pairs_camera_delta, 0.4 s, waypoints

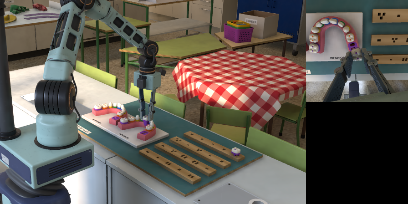R -26 51 1879, -2 93 36, 83 21 -51, 26. Base. Camera 882, 2 -93 -37

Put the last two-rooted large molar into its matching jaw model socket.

position x=-9 y=+3 z=+11 rotation rx=+0.4 ry=+1.3 rz=+0.8 grip=-6
